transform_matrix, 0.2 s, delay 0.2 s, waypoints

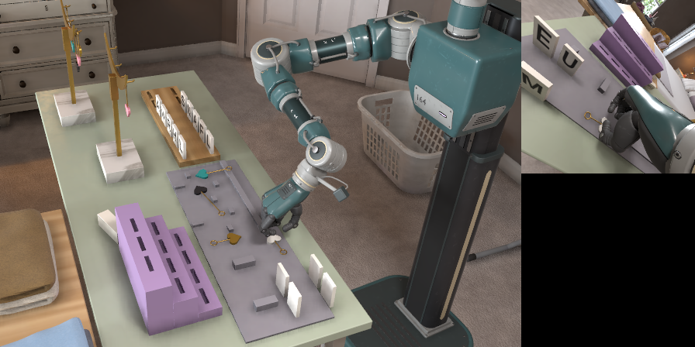R 500 13 827, 0 -9 -100, 100 -1 0, 7, tips 17 31 106, 18 63 108, 6 43 74, -10 40 66, -21 39 59. Base. Camera 1089 936 1786, -40 -70 -59, -88 47 5
matrix: 0.012 1.000 0.000 0.500 0.996 -0.012 -0.089 0.013 -0.089 0.001 -0.996 0.827; gripper: 0.007; thumb: 0.017 0.031 0.106; index: 0.018 0.063 0.108; middle: 0.006 0.043 0.074; ring: -0.010 0.040 0.066; little: -0.021 0.039 0.059
base: 0.000 0.000 0.000

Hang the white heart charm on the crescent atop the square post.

matrix: 0.007 1.000 0.005 0.499 0.996 -0.007 -0.093 0.012 -0.093 0.005 -0.996 0.791; thumb: 0.018 0.032 0.105; index: 0.017 0.063 0.108; middle: 0.006 0.043 0.075
base: 0.001 -0.001 -0.001
